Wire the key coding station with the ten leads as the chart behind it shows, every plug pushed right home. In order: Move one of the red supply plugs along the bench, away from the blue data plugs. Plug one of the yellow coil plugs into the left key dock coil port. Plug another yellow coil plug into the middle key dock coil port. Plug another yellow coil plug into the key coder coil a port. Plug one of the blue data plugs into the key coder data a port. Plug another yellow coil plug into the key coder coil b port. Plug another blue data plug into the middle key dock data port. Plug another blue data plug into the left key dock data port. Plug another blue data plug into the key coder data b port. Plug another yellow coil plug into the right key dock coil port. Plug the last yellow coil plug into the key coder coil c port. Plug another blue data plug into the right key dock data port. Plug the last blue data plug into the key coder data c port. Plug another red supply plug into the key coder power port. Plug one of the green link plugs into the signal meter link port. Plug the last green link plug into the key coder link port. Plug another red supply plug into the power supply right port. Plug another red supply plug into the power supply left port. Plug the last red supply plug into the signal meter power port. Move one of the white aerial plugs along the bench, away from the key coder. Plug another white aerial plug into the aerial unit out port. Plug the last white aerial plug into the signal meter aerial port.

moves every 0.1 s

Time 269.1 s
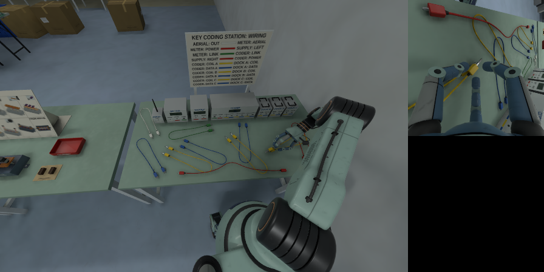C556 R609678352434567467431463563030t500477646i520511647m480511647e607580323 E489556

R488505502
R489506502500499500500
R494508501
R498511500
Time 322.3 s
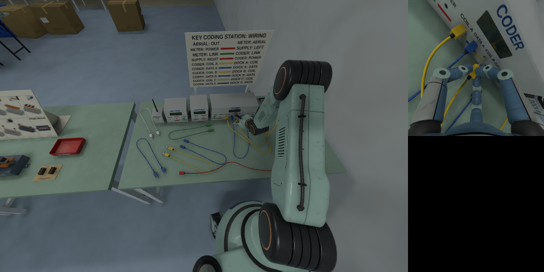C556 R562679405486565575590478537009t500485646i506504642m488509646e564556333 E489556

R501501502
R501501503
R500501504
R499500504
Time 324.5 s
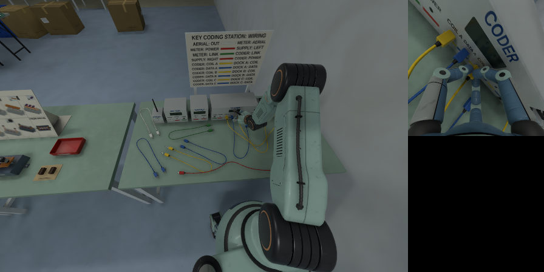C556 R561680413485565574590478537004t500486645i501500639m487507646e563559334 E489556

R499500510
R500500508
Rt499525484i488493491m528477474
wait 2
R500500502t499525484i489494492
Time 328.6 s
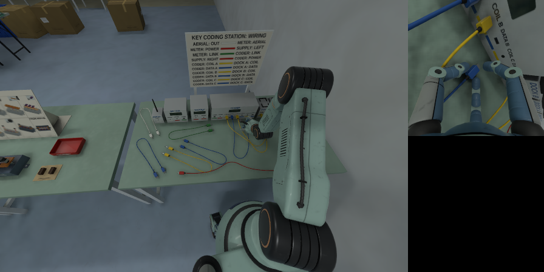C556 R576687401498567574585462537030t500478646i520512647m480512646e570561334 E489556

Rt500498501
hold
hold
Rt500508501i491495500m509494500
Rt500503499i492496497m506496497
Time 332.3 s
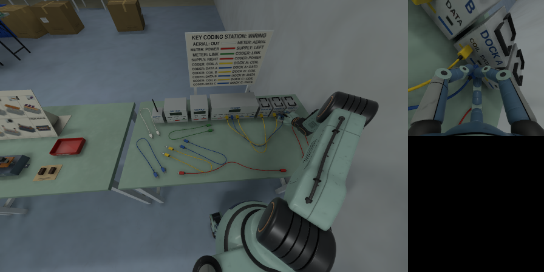C556 R637679415495554584588462529006t500486646i503502641m488510646e605575323 E489556

R499500503m512489492
R500500503
R500501503
R500501503
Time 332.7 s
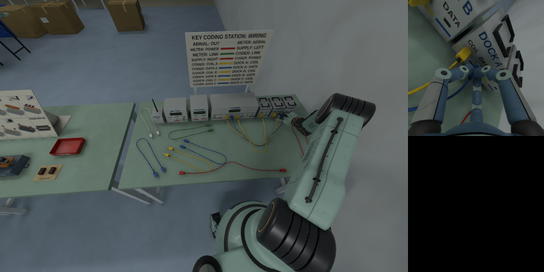C556 R637680416495553585588462529006t500486646i503502641m488510646e605577324 E489556

R500501504
hold
hold
Rt500512493i496498497m515488490
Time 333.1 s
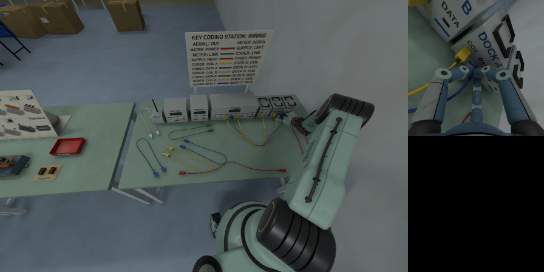C556 R637680417495553585588462529006t500486646i503502640m488510646e605578324 E489556

Rt500514492i494497496m516487488
Rt500517490i490494492m521484484
R500500503t500523486i483490486m528480477
R500500505t500524485i482490485m528479476
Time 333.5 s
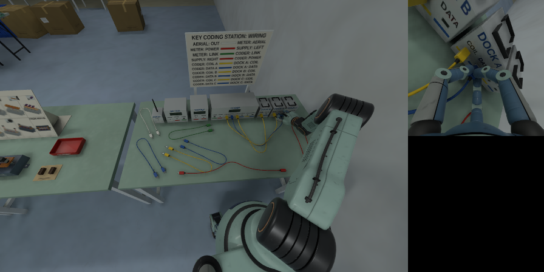C556 R638680417495553585588462529004t500487645i502501640m489510646e605578324 E489556

R500500507m529479475
R499500508
R499501509
R499501510
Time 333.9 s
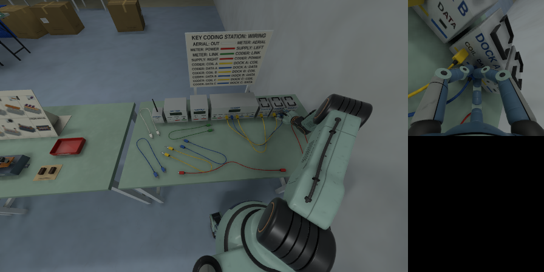C556 R638679419495553584588462529004t500487645i501501639m488510645e605578325 E489556

hold
hold
hold
hold
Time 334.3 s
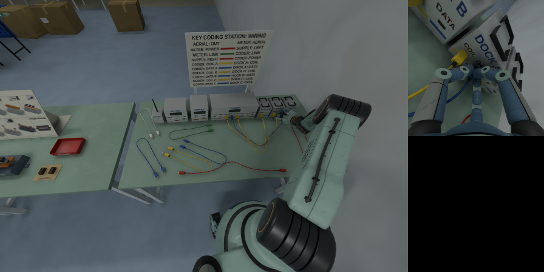C556 R637679419495553584588462529004t500487645i501501639m488510645e605579325 E489556

R500501502
R500501498
R500500498i483489484m529480475
Rt500521487i485490487m527481479
Rt500516491i490494492m521484485
hold
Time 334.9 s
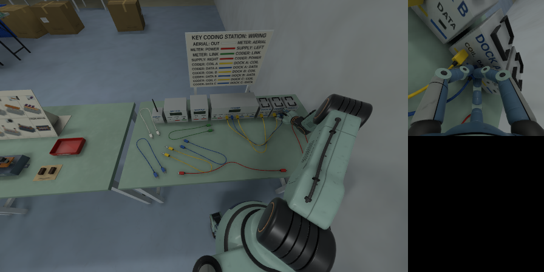C556 R637680418495553585588462529004t500487645i502501640m488510646e605578324 E489556

R500500499t500513493i491495493m517487488
R500500498t500505498i497498498m506495497
Rt500499500i501500500m499500500
Rt500497500i503502501m498501500
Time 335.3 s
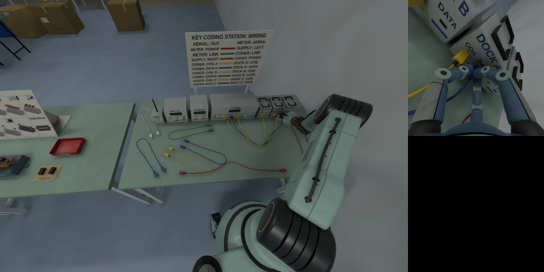C556 R637680418495553585588462529007t500485646i502501640m487511647e605578324 E489556

Rt500495499i505503500m496502499
Rt500493500i512507504m493501500
Rt500494501i513507505m494500500
Ri511506505
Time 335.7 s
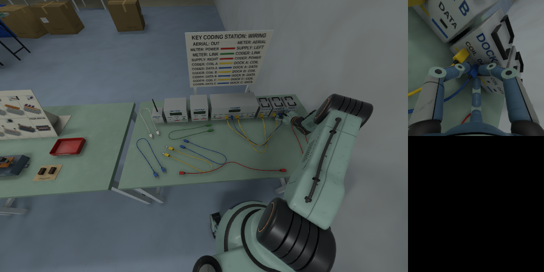C556 R637680418495553585588462529024t500478646i514508644m481512646e605578324 E489556

Ri507504503
R500499498i504502502
R499497495i503501501
R495489491
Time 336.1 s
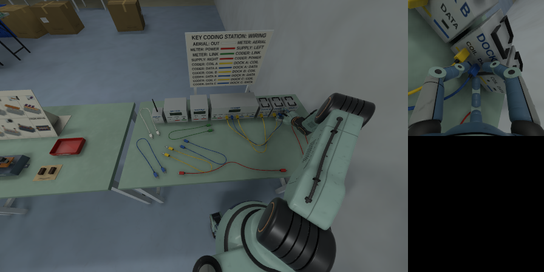C556 R637679416495553585588462529029t500477646i519511646m480512646e605577324 E489556

R488482487500499500500
R472479482499495500500
R457481479498491500500
R449485480498489500500
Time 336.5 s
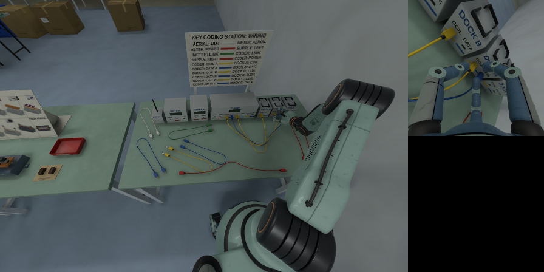C556 R623670408488554583585462537029t500477646i520511647m480512646e601564322 E489556

R445490482498489500500
R444493484499489499500
R443495485499488499500
R443497485498487500500
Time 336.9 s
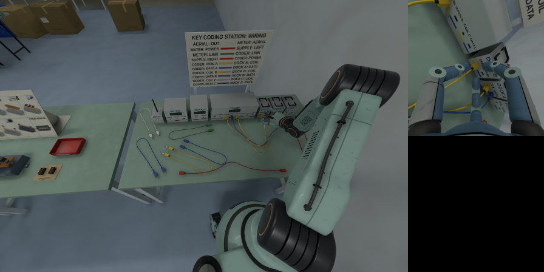C556 R598667401476556579577461551030t500477646i520511647m480512646e592554322 E489556

R443498485498487500500
R444498486498487499500
R442498486498487499500
R443499486499487499500
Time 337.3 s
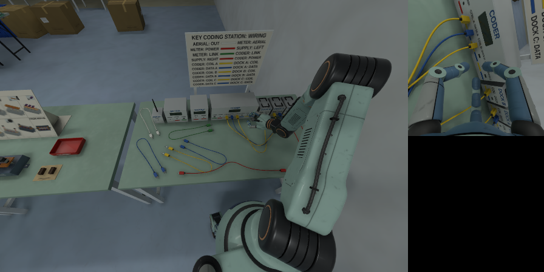C556 R573666394463559572566462565030t500477646i520511647m480512646e582548323 E489556

R444500486499486499500
R444500486498486499500
R445500485498486499500
R445501485499486499500
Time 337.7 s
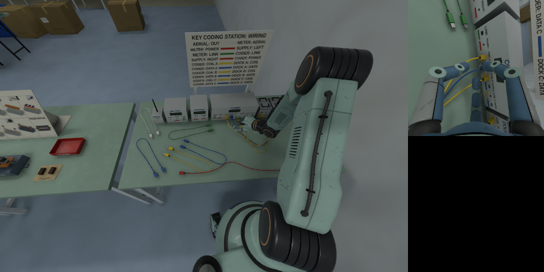C556 R548666388451561562550462578030t500477646i520511647m480512646e571545325 E489556

R445501486499487499500
R444502486499487499500
R443502486499487499500
R444503485499487499500
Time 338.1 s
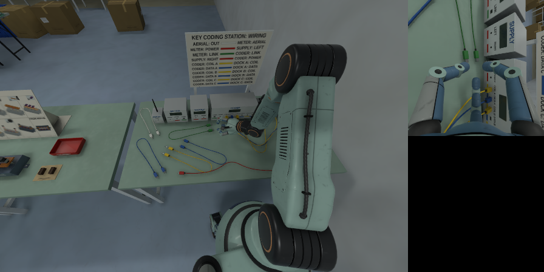C556 R523667381441563551534462586030t500477646i520511647m480512646e558544326 E489556

R444504485499488499500
R445505486499489498500
R445505486499489498500
R445507485500489499500
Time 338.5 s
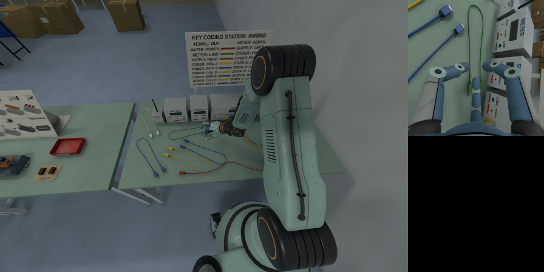C556 R499669375435565539517462591030t500477646i520511647m480512646e544545326 E489556

R445511485500489499500
R446516486500489499500
R450520488500490499500
R466522491500493499500
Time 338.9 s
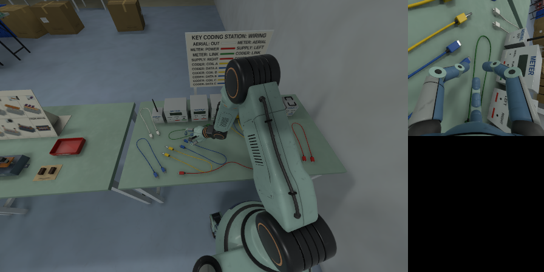C556 R476677369431567529502462593030t500477646i520511647m480512646e529551328 E489556

R482521495
R494513498
hold
hold
hold
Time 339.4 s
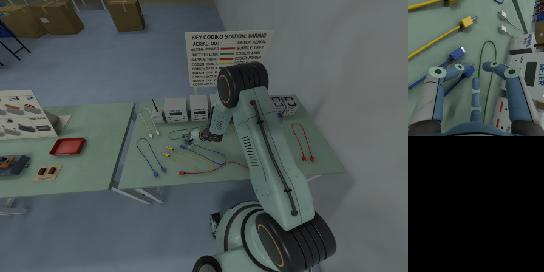C556 R474682368431567528501462593030t500477646i520511647m480512646e525556329 E489556

R499502503499500500500
R499505505
R499508503
R500510501
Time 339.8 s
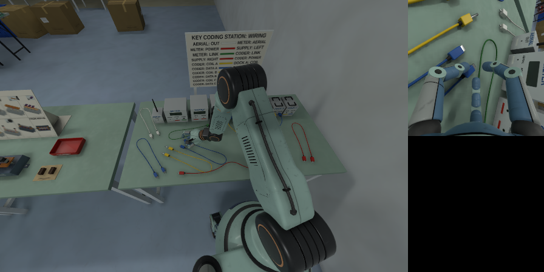C556 R473684369431567528501463593030t500477646i520511647m480512646e525558330 E489556

R500512500
R500510500500501501500
R500506500
R500502500500500500500
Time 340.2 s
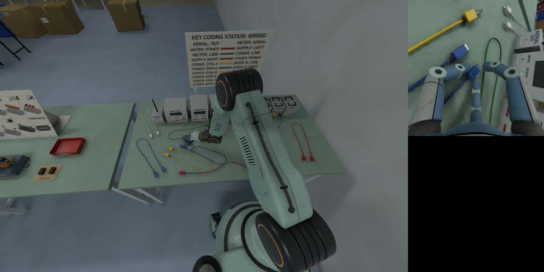C556 R473687369431566528502463593029t500479646i520511647m480512646e524562332 E489556

Rt500498501m500499501
Rt500497501
Rt500503501i495497500m503497500
Rt500502500i497499499m502498499
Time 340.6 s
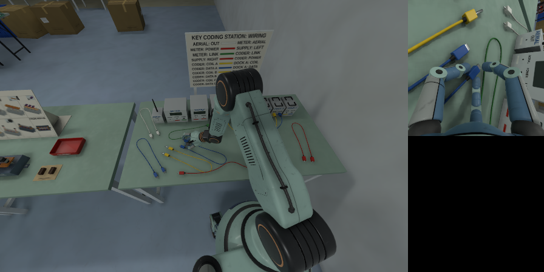C556 R473688369431567528502463593024t500481646i518510647m482511646e524562332 E489556

R500502501t500507497i489494495m510493495
Rt500513494i482490490m518489490
Rt500514494i482490490m518489490
R500500500t500507497i494497497m508493496
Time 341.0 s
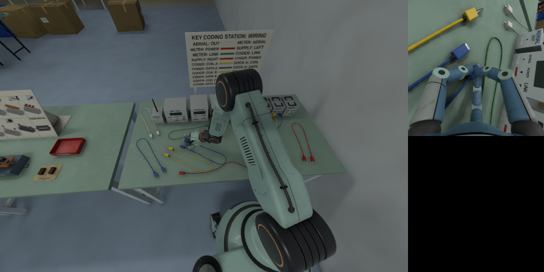C556 R473688369431567528502463593007t500485644i504503640m489510644e524562332 E489556

Rt500505498i502501502m505492497
R500501500t500507497i501500501m508490495
hold
Rt500508496i498499499m509489494
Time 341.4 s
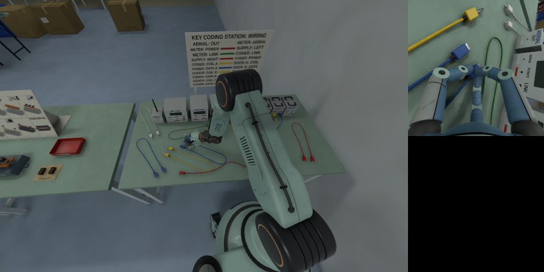C556 R473688369431567528502463593008t500485645i506503641m488510645e524562332 E489556

Rm508488494
hold
hold
R500500500
hold
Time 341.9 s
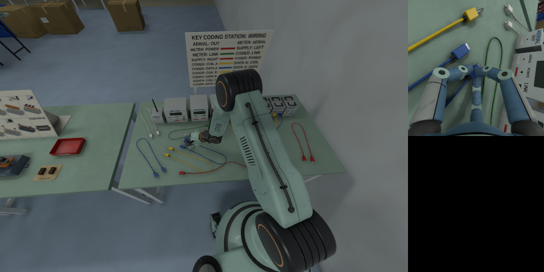C556 R473688369431567528502463593008t500485645i505503641m488509645e524562332 E489556

Rt500508497m508487494
hold
hold
R500497500
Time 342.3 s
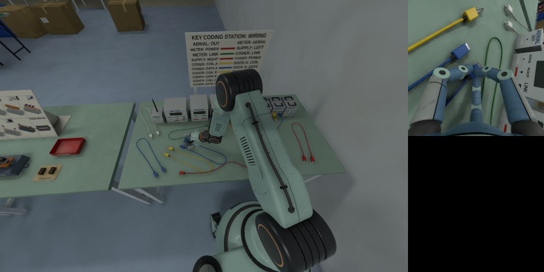C556 R473688369431567528502463593007t500485645i504502640m488508645e524562332 E489556

R500494500t500509496i500500501m508487493
R500492500t500506497i503502502m503491496
R500492500m503492497
R500495500
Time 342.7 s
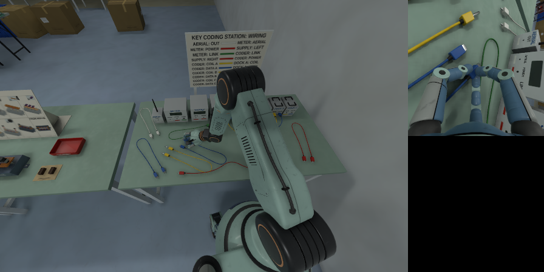C556 R473685369431567528502463593010t500484645i506504642m486508645e525559331 E489556

Rm505492496
hold
hold
R507488499
R516476500500501500500
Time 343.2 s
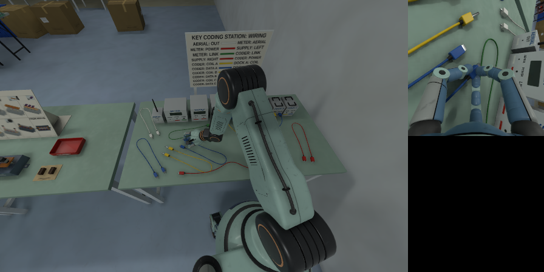C556 R475683369431567528502463593010t500485645i507504642m486508645e526557330 E489556

R531471503500505500500
R545472507500509500500
R553479510500511501500i499499500m506491496
R556486513500512501500t500508497i497498499m508490495
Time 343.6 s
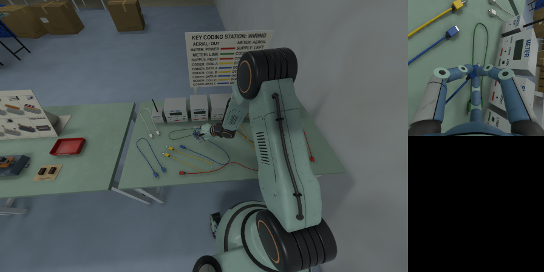C556 R492671372434566536513463592010t500485645i507504642m486508645e538546327 E489556

R557491514500512501500t500509496i495497497m510488493
R558494514500513501500t500510495i494497496m512487492
R558496515501514501500t500506497i502501501m506491496
R556498515501514500500i504503503
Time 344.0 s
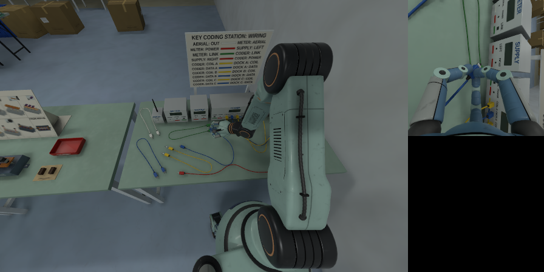C556 R518668378441565549531463587007t500485645i503502640m487508645e552544326 E489556

R556499515501515500500t500508496i502501501m508490494
R557499515501516500500t500507497i501501501m506491496
R557500515501516500500t500508496i499499499m508490494
R557500515501517500500t500509496i497498498m510489493
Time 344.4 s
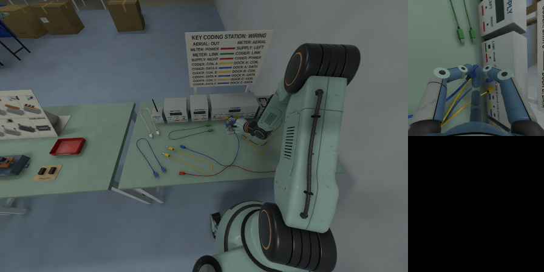C556 R543668385454564562551462577009t500485645i505503642m486508646e565544325 E489556

R556500515501516500500t500511495i495497497m511487492
R557501515501516500500t500512494i494496496m513486490
R558502515501516500500t500513493i494497496m515485489
R557502515501515500500i496497497
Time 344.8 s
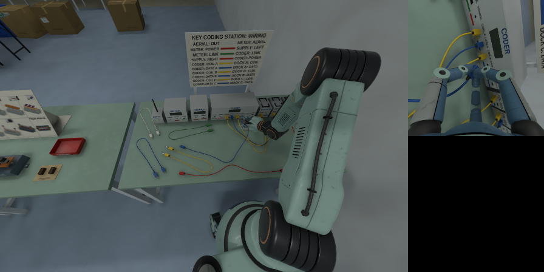C556 R566668391467563571566462565006t500485645i502501640m487508645e576546324 E489556

R556503515501515500500
R556504516501515500500i497498498
R556505517501514500500
R555508518501513500500
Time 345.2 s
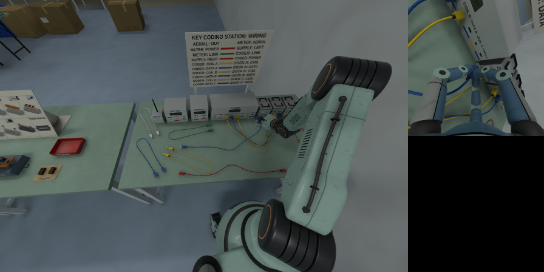C556 R594670399485561577580461546005t500485645i502501639m487507645e585551323 E489556

R552514522501513499500
R547519524501512499500
R530520522501507499500
R513518517500503500500
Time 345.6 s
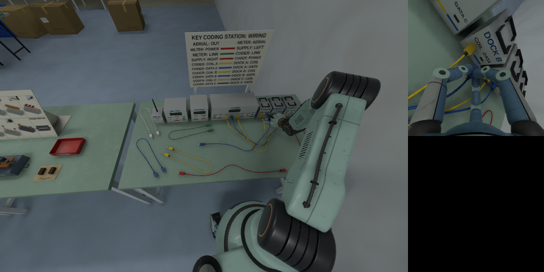C556 R614677408497560580586461533005t500485645i502501639m487507645e592562326 E489556

R504512510
Rt500511494i500500501m512486490
Rt500510495i503501502m510487492
Ri504502503m509488493
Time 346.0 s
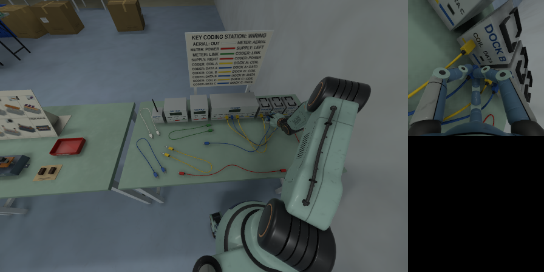C556 R615680411497561579586461533006t500485645i502501640m487507645e593566327 E489556

Ri503502502
Rt500508496i501501500m507490494
R498498503501498499500t500506497i502502500m505492496
R496497508501495498500i502501501
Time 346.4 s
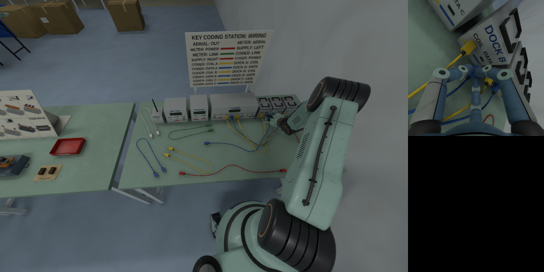C556 R615680411497561580586461533008t500485645i505503641m486508645e593566328 E489556

R497498508501495498500m506492496
R499499505
R500500503500499500500
R500501502
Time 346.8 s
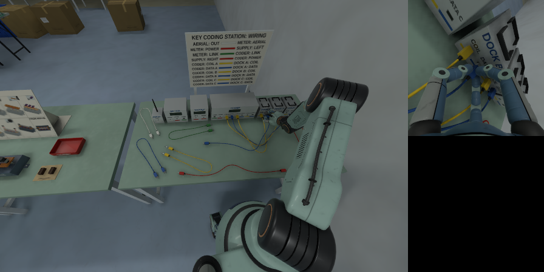C556 R614679414494560580583459537010t500485645i507504642m486508645e593567328 E489556

R500501503
R500501504
R500500503
Rt500507497i499499499m507491495
